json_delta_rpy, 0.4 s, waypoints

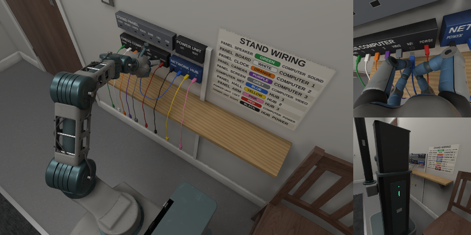R 415 -590 926, 17 -74 -65, -55 47 -69, 9, tips 0 -14 157, 21 0 125, 0 14 160, -14 0 160. Base. Camera -220 66 1693, 35 -50 -80, -82 -58 0

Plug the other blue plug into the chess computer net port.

{"arm": {"position": {"x": 0.5, "y": -3.3, "z": -0.5}, "rotation": {"roll": 2.8, "pitch": 3.0, "yaw": 1.3}, "grip": 0.00, "thumb": {"thumb_x": 0.0, "thumb_y": 0.1, "thumb_z": 0.0}, "index": {"index_x": 0.1, "index_y": 0.0, "index_z": -0.1}, "middle": {"middle_x": 0.0, "middle_y": -6.8, "middle_z": -2.6}, "ring": {"ring_x": 6.8, "ring_y": 0.0, "ring_z": -3.2}}}
